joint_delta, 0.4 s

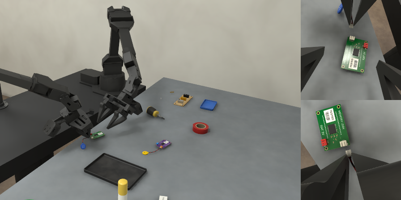R joints 58 27 90 11 41 158, 321 -4 30, 9 39 -92, 96 -29 -3, 5. L joints 39 20 106 59 49 72, 336 78 49, -18 -69 -70, -96 29 -4, 61. Camera 1041 -759 661, -47 77 -42, 84 54 5

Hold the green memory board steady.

R500500500500500500496 L500500500500500500499
